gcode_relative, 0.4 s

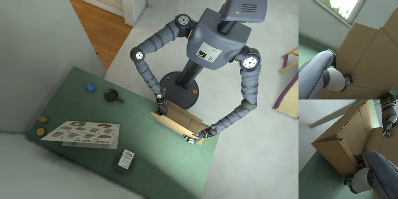R 522 -80 813, 46 -17 -87, 4 99 -17, 11, tips 15 41 121, 21 67 124, 4 66 124, -12 68 121, -28 70 110. L 586 164 885, 19 -96 -20, -95 -13 -28, 0, tips 16 -40 123, 21 -53 126, 5 -49 125, -12 -46 121, -26 -47 108. Base. Camera 791 -94 1981, -27 -9 -96, -49 87 5

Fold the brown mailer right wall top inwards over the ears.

T1 G91 G1 X0.7 Y-1.1 Z-0.7 A6.5 B-0.2 C0.1 S0.0
T1 M100 (thumb) -0.8 2.1 0.1
T1 M100 (index) 0.5 -3.0 -0.7
T1 M100 (middle) -0.2 -2.7 -0.5
T1 M100 (ring) 0.0 -4.1 0.0
T1 M100 (little) 0.1 -4.6 0.0
